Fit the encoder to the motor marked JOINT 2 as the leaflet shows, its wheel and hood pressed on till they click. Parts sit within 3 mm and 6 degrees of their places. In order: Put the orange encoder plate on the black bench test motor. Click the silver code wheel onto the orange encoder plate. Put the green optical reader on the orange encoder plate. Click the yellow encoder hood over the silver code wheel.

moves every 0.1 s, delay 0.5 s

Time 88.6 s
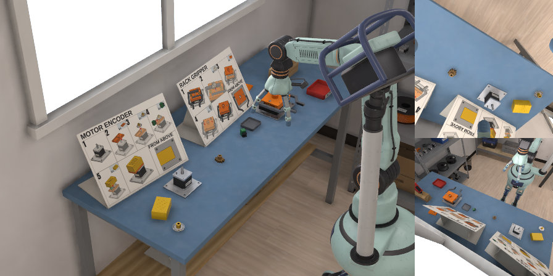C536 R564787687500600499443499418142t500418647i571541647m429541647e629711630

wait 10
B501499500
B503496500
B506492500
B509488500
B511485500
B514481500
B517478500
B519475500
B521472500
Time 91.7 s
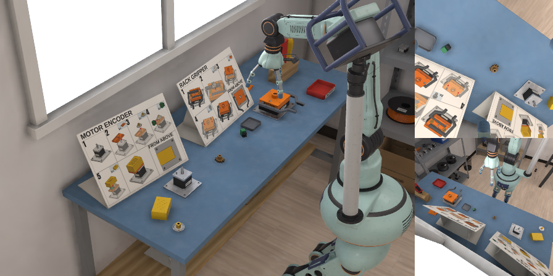C536 R562787736500600499443499418142t500418647i571541647m429541647e627711679

B524468500
B522471500
B520473500
B518476500
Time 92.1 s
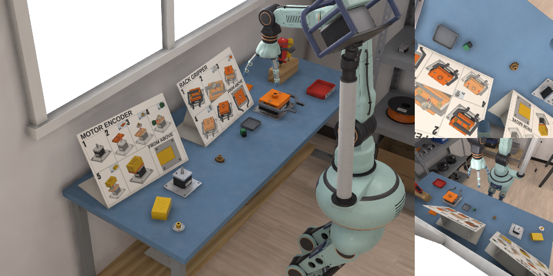C536 R561787757500600499443499418142t500418647i571541647m429541647e626711700

B516478500
B513482500
B511486500
B508490499
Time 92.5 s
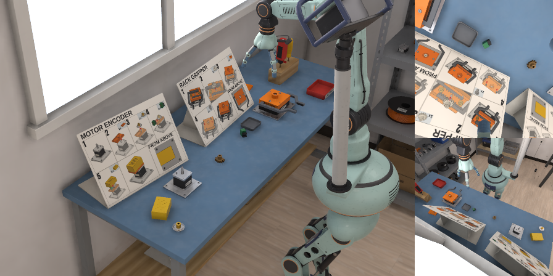C536 R560787775500600499443499418142t500418647i571541647m429541647e625711717

B505494499
hold
hold
hold
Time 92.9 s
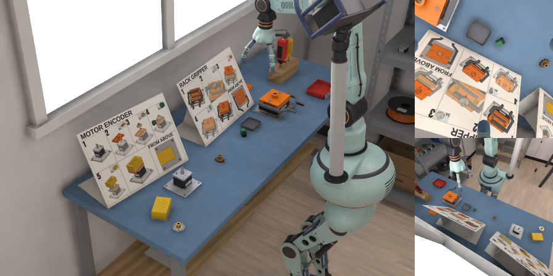C536 R560787787500600499443499418142t500418647i571541647m429541647e625711729

hold
hold
R503506508t500504500i496498500m504498500
R506512517500501500500t500512500i490494500m510494500
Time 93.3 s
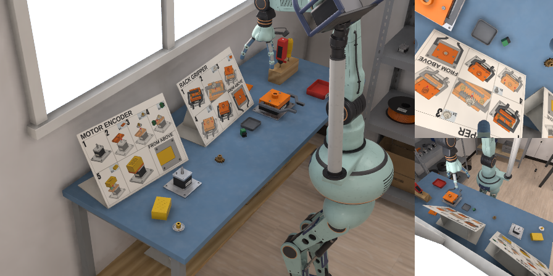C536 R560787791500600499443499418142t500418647i571541647m429541647e624711733

R509519525500502500500i490494500m510494500
R511523531500502500500t500509499i491495499m509495499
R512524533500502500500t500506500i491495500m509495500
R512524533500503500500t500506500i490495500m510495500
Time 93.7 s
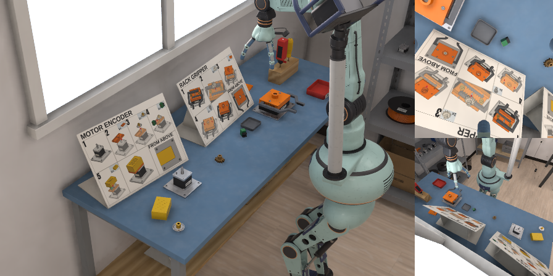C536 R560787791500600499443499418142t500418647i571541647m429541647e624711733

R512524533t500506500i490494500m510494500
R511524534501502500500t500507500i490494500m510494500
R509524534501503500500t500507500i490494500m510494500
R507525534500503500500t500508500i496498500m504498500
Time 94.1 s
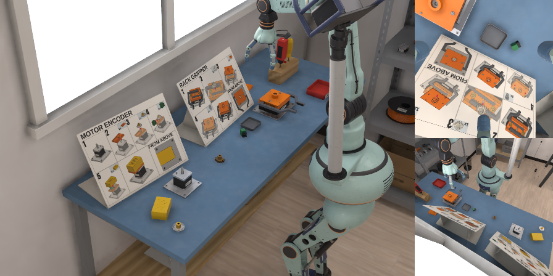C536 R564795801500600498441499419121t500431647i559534647m441534647e621712738

R505525535500502500500t500508500i496498500m504498500
R502524535t500509500
R499524536501499500500t500501500i494496499m506496499
R496524535501496500500t500513498i480488495m520488495
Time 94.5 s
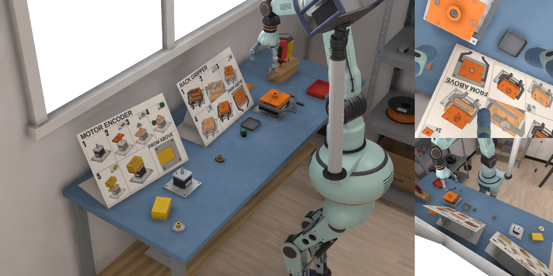C536 R569806815500600498438498421098t500439647i547527647m453527647e616715747

R494524535500494500500t500505499i495497499m505497499
R491523535500494501500t500501500i506504501m494504501
R488523534501494501500
R486523534501493501500
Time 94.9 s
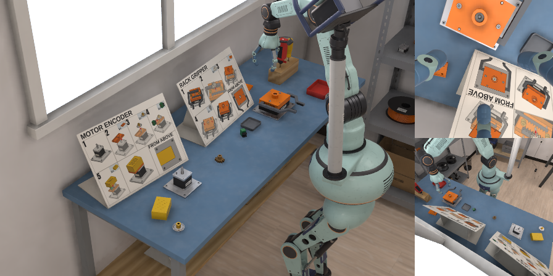C536 R572817831499600497436497423082t500449647i541524647m459524647e611721760

R484522534501493501500
R483522534501493500500
R483522534501493500500
R484523533500494501500
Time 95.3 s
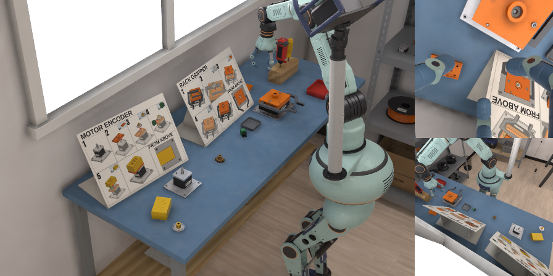C536 R570827846499600496441497419065t500456646i533519645m467519645e606732775

R487524528500495501500
R490525521501496501500
R494521511
R497516503
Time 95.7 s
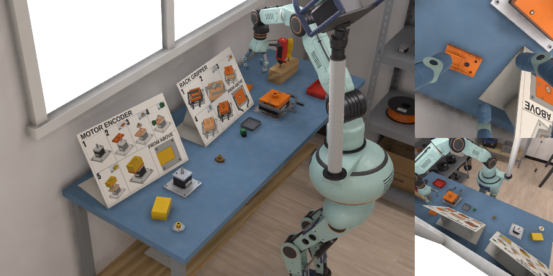C536 R563837861499600497450497413077t500454646i540523646m460523646e600747788

R499509500
hold
hold
hold
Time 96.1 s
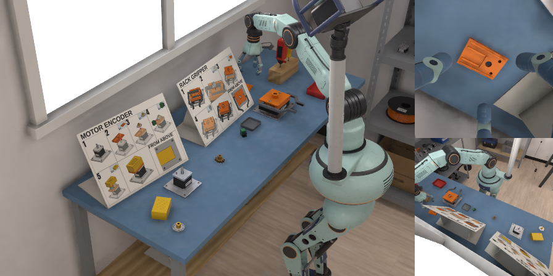C536 R558848873499600496457496410077t500453646i540523646m460523646e596766799

R498507501
R495516503500501500500
R493523505
R493526505500501500500
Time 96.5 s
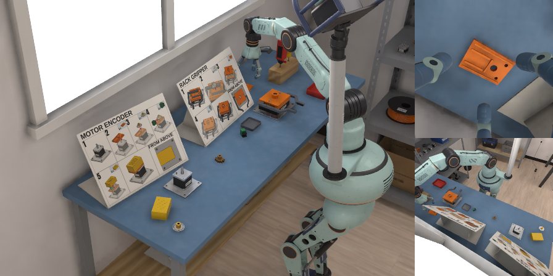C536 R557853874499600497458496409077t500453646i540523646m460523646e595768800

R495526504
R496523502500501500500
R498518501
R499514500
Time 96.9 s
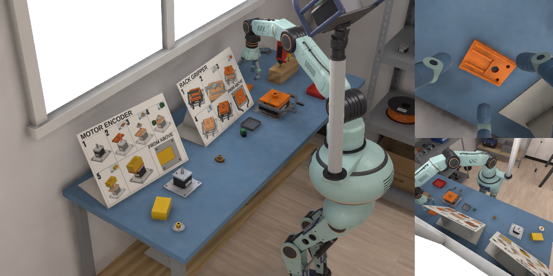C536 R557856874499600497457496410077t500453646i540523646m460523646e595771800

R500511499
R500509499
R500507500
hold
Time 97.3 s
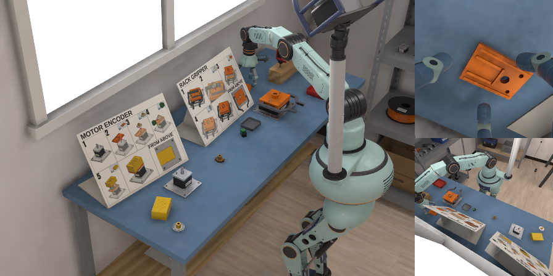C536 R554867876499600496456496410077t500453646i540523646m460523646e593781803

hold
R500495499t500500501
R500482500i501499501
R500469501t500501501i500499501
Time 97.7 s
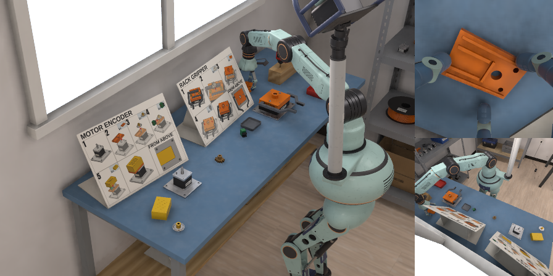C536 R554870876499600497456497410078t500453646i540524646m460523646e593783803

R501462500
R501468500
R501480501500500500500t500500499
R500490501i500500499
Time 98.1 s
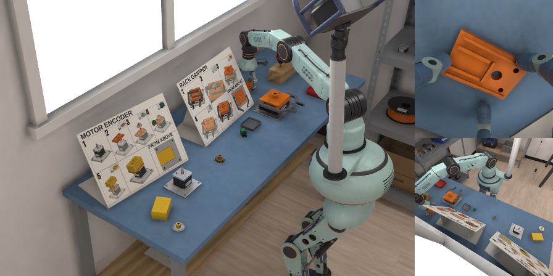C536 R554870876499600497456497410078t500452646i540524646m460523646e593782803

hold
hold
hold
R502501501500509500500
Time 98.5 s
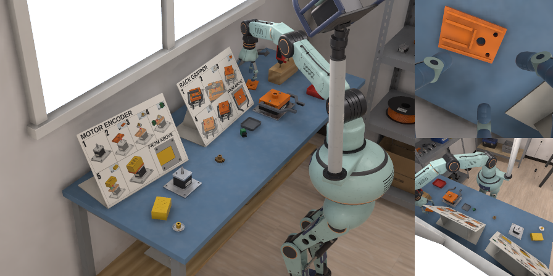C536 R554856876499600497456497410077t500453647i541523647m460523646e594776802

R504503503500520499500
R507504505500531499500
R509506506501540499500
R511506506501545499500
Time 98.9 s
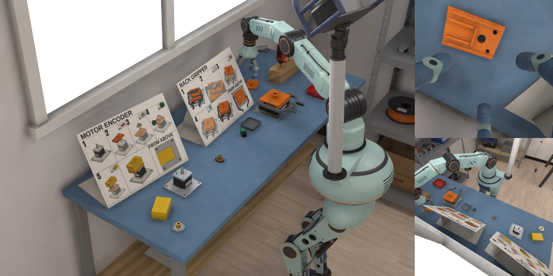C536 R554853877499600497456497410077t500453646i540523646m460523646e594775802

R511506506501546499500
R511507507501547500500
R510507507501547500500
R508505505501547500500
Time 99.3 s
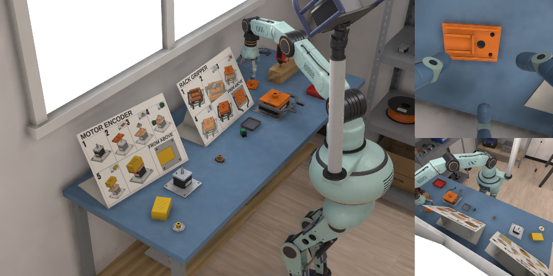C536 R557855878499600497427497432077t500453646i540523646m460523646e595776802

R507505503501546500500
R505504500501547500500
R502503498501547500500
R498502495501547501500
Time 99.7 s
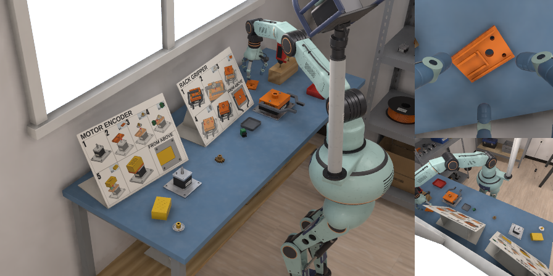C536 R561858881499600499400499495077t500453646i540523646m460523646e597776803

R496502493501546501500
R494500490501547501500
R493500489502547501500
R493501490502544501500
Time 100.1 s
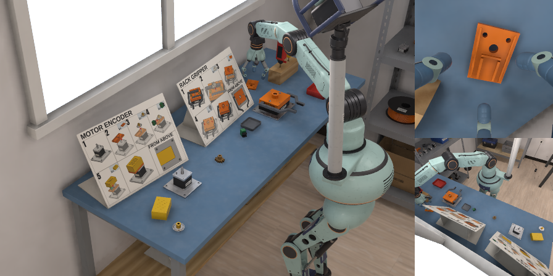C536 R564860882500600501421500562077t500453646i540523646m460523646e598775804

R494504491501539501500
R496512495500525501500
R498521498500510500500
R499522500500502500500
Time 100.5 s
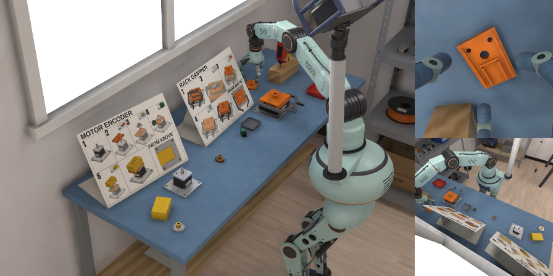C536 R562860878500600502481498598077t500453646i540523646m460523646e597771802

R500519500
R500514500
R500511500
R500506500
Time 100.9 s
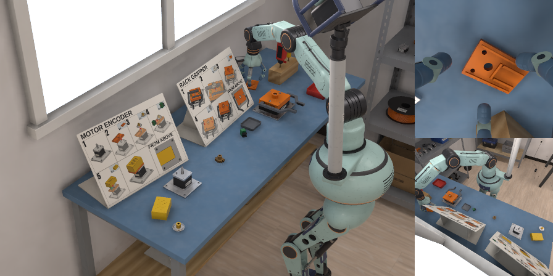C536 R560864875501600503527497596077t500453646i540523646m460523646e595769800

Rt500500501
R500505501t500499501
hold
Rt500506497i495497497m505497496
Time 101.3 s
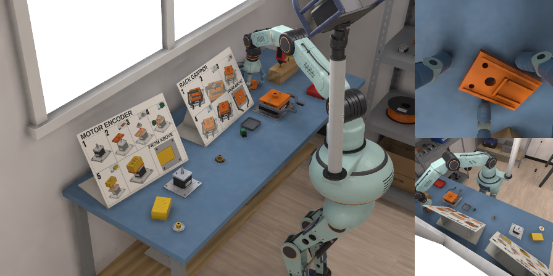C536 R560871875501600503528497596077t500453646i540523646m460523646e594773801

Rt500511491i490494489m510494489
Rt500514488i488493487m512493487
Rt500514490i492496493m508495493
Ri502503504m498502504
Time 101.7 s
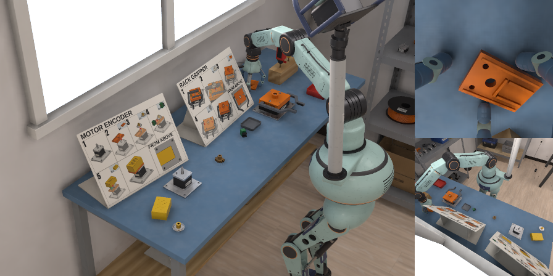C536 R560871875501600502528498596077t500454646i540523646m460523646e594774801

hold
hold
Rt500502500
Rt500497505i494497498m505497498
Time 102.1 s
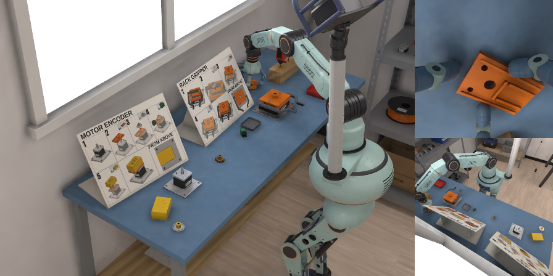C536 R560873875501600503528497596056t500466636i533517636m467517636e594775801

Rt500494506i491495497m509495497
Rt500495504i491495497m509495497
Ri493497497m507497497
hold
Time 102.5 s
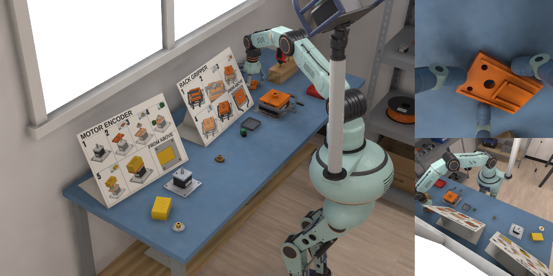C536 R560873875501600503528497596056t500473633i535520641m465520641e594774801

Rm506499498
Rt500500499
hold
hold
hold
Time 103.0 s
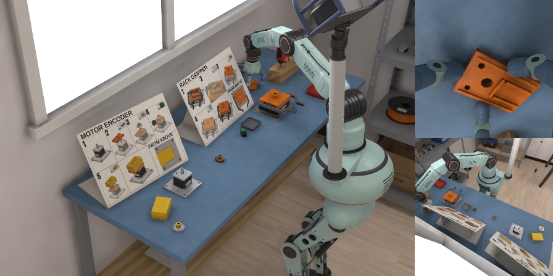C536 R560872875501600503528496596054t500468638i532516639m468516639e594774801

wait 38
R500500500
R500496500
R500490500
R500484500t500501500i493498498m507499498
R502480498500499500500i492498498m508498498
R509475492500495500500t500502499i491497497m509498497
R518470484500491500500i490497497m510497497
R526466478499487500500t500503499i489497496m511497496
R530465472499485499500i488496496m512496496
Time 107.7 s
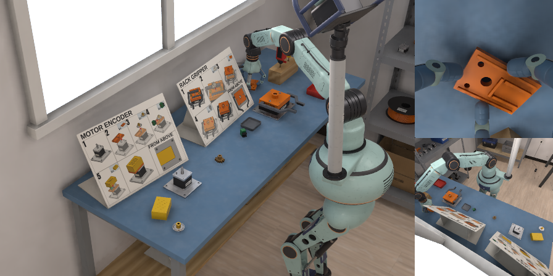C536 R560871875501600503528497596054t500468637i532516639m468516639e594773801

R528468465499482499500t500503500i487496496m513496496
R523474458498479499500i487496495m514496495
R515483451498476498500t500501500
R507491447498473498500
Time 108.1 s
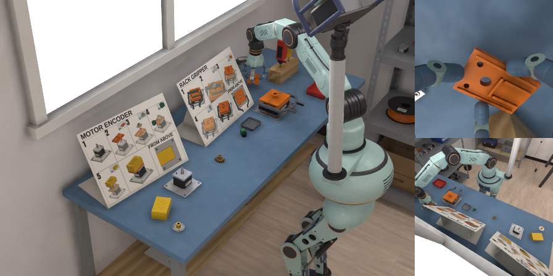C536 R563860872501600504521496598052t500469636i532515639m468515639e597761797

R498494446498472499500
R490492447498471499500
R480485452498468499500
R472479459498466499500
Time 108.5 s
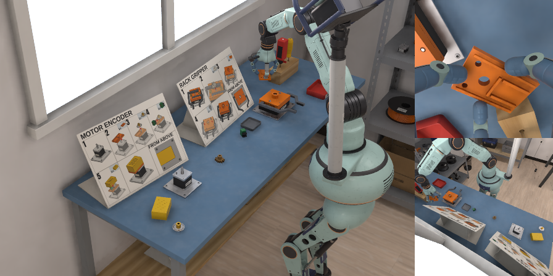C536 R575846857500600503494497600049t500473636i532514639m468513639e604740784

R470478468498469499500
R473480476499474500500
R480485483499481500500
R487490489499488500500
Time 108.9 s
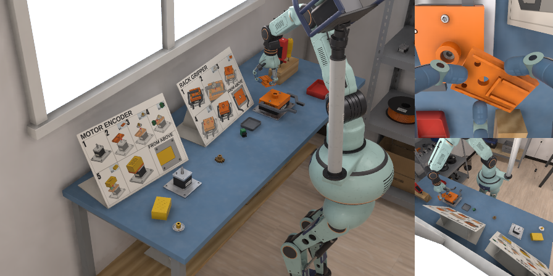C536 R574842834500600502454498589049t500473636i532513638m468513639e606728769

R493495495
hold
hold
hold
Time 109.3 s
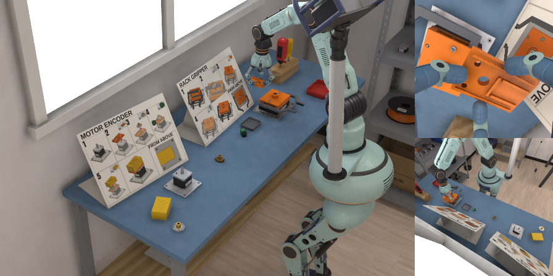C536 R562833820500600501420500559049t500473636i532513638m468513639e606723759

hold
R500500500500499500500
hold
hold
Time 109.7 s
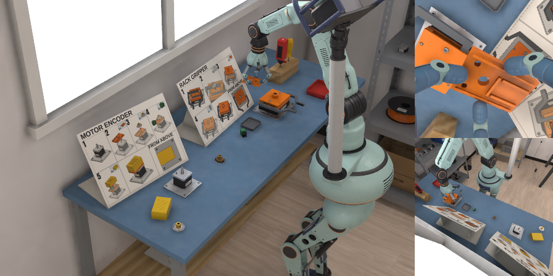C536 R558830817500600500414500551049t500473636i532513638m468513639e605722757

hold
hold
hold
B500501500
B499504500
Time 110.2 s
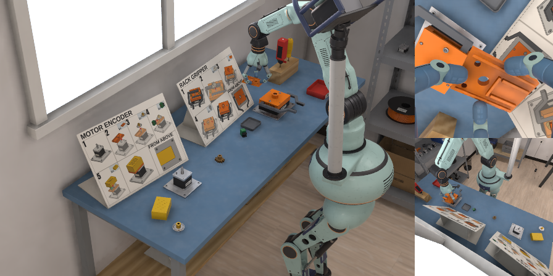C536 R558830817500600500413500550049t500473636i532513638m468513639e605722757

B498511500
B497518501
B496524501
B495529501
B495532501
B494533501
B494532501
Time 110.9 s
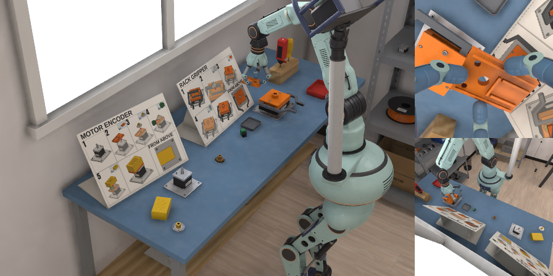C536 R557831814500600500413500550049t500473636i532513638m468513639e604722755

B495531501
B496528501
B496524501
B497517500
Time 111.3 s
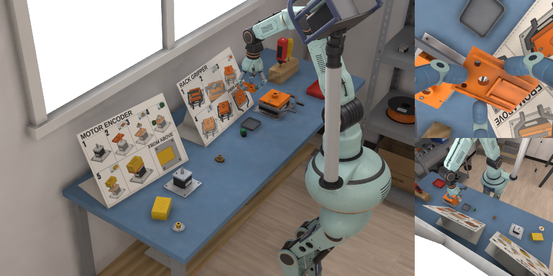C536 R551830802500600500413500550049t500473636i532513638m468513639e599722744

B498510500
hold
hold
hold
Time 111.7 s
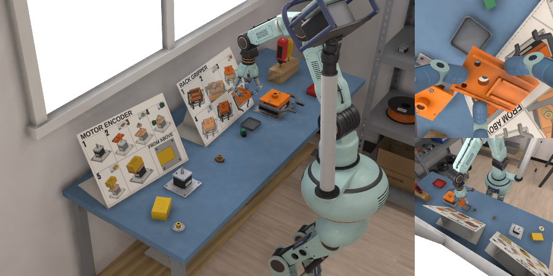C536 R545830789500600500413500549049t500473636i532513638m468513639e593722732

hold
hold
hold
hold
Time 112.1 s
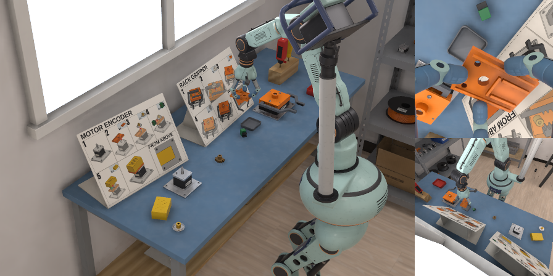C536 R544830786500600500413500549049t500473636i532513638m468513639e591722727

hold
hold
hold
R494501491500492500500
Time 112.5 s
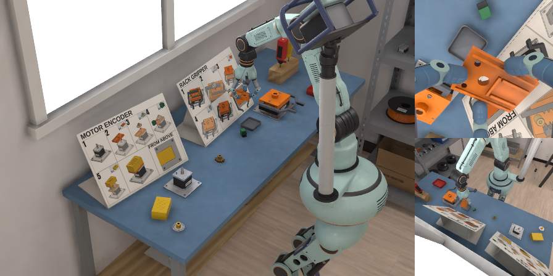C536 R544830786500600500413500549049t500473636i532513638m468513639e591722727

R488502480500483500500
R480502468500473500500
R474503459500466499500
R472504455499462499500
R471504454499460500500
R471504453499460500500
R471504453499461500500
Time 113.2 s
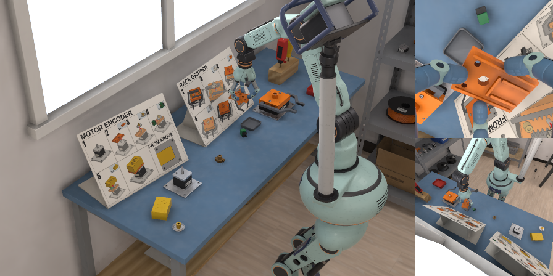C536 R541831782500600500408500538049t500473636i532513638m468513639e590722725

R471504454499461500500
R471503454499461500500
R471503454498461500500
R471504454498461500500
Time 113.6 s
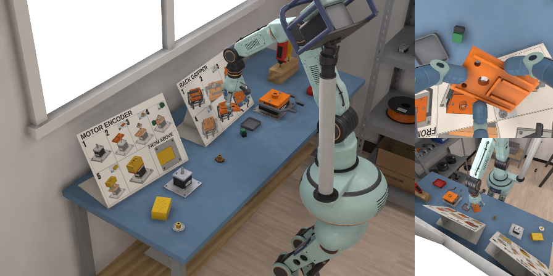C536 R529832763501600500401501484049t500473636i532513638m468513639e587721719

R471504454499461500500
R471503454499461500500
R471504453498460500500
R471504454498461501500
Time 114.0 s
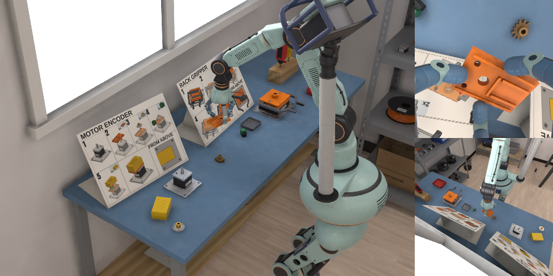C536 R516834743501600500428501430049t500473636i532513638m468513639e582722714

R471504454499461501500
R471503454499461500500
R470504453498460500500
R471505455498462501500
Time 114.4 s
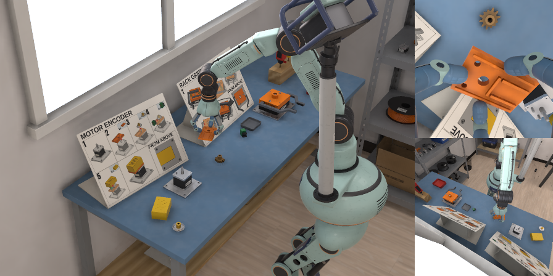C536 R503836723502600500480500402049t500473636i532513638m468513639e574725708

R477508463499468501500
R483512472499476501500
R490515484499487501500
R497514495
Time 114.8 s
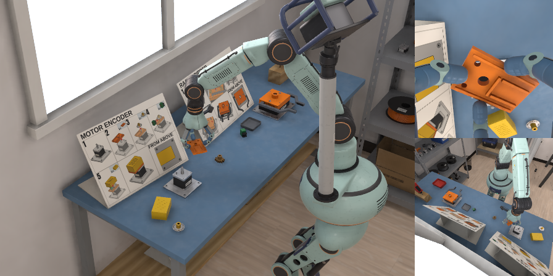C536 R490838703503600500539498408049t500473636i532513638m468513639e564731701

R500509500
hold
R500500501500500500500
hold
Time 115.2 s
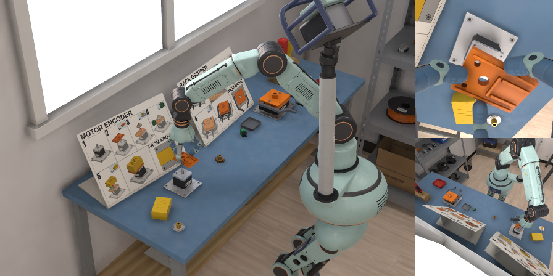C536 R479841686503600499578497437049t500473636i532513638m468513639e555739694

R500500500
hold
hold
hold
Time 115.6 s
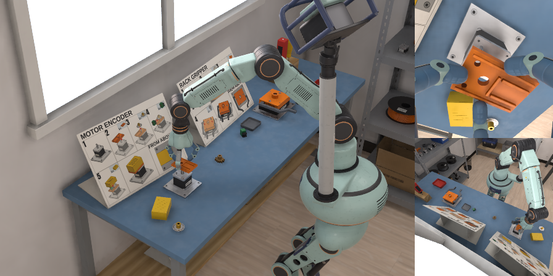C536 R478845685502600499580497440049t500473636i532513638m468513639e554741693

R502505499500500501500
R504510498500499503500
R503512498
R501511499
hold
R500502500
hold
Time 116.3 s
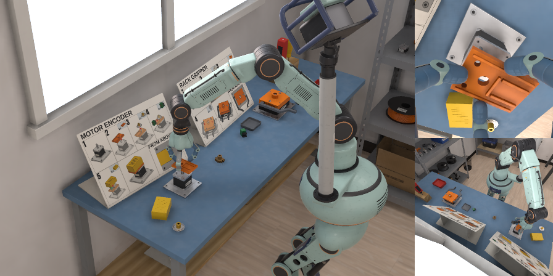C536 R479847685501600499580498440049t500473636i532513638m468513639e554741693

hold
hold
hold
hold
